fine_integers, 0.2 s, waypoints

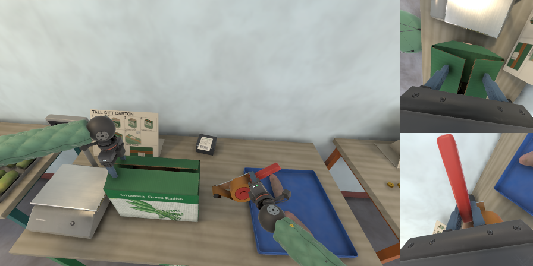R 849 -511 247, 96 7 -26, -17 -59 -79, 22. L 830 67 294, 0 0 -100, 100 0 0, 79. Base. Camera 384 -285 915, 74 3 -68, 5 -100 2
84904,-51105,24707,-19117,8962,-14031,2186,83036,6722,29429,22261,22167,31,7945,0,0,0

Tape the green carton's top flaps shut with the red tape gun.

84117,-50928,25990,-17128,9167,-15211,0,82918,6717,28262,22268,22178,3,7965,-1,-1,1
